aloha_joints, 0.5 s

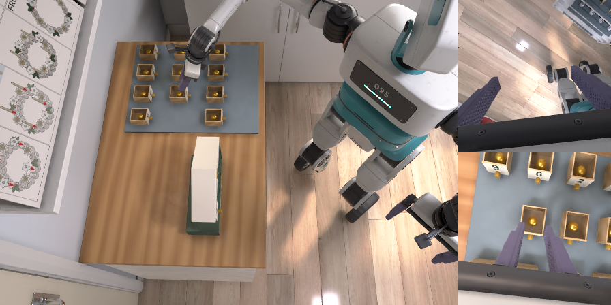R joints 88 85 -90 102 -110 77 -119, 461 -546 954, 28 -25 -93, -67 -74 0, 36. L joints -16 130 38 103 131 -95 35, 376 315 1184, 0 0 -100, 0 -100 0, 128. Torso joints 382. Base. Camera 801 175 2126, -23 -31 -92, -76 65 -3
[-0.278, 2.267, 0.665, 1.806, 2.289, -1.658, 0.603, 1.00, 1.535, 1.482, -1.571, 1.774, -1.915, 1.344, -2.069, 0.28, 0.382, 0.000, 0.000, 0.000]

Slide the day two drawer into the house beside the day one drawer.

[-0.279, 2.268, 0.665, 1.805, 2.289, -1.658, 0.603, 1.00, 1.463, 1.474, -1.553, 1.376, -1.812, 1.176, -2.440, 0.28, 0.382, 0.000, 0.000, 0.000]
